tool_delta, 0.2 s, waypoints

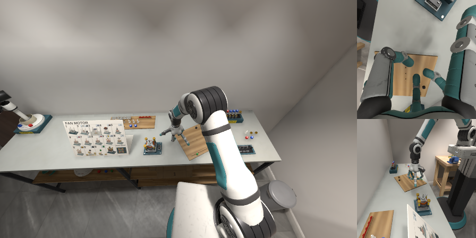R -17 828 526, 0 100 0, 37 0 93, 30, tips 0 -23 133, 111 -36 131, 13 18 133, -14 18 132, -113 -37 129. Base. Camera 1808, 0 76 65, 100 0 0

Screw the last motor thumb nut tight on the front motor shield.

R454519510500500507499t500500500i502500498m500500500r501499500l500500500 B500500501
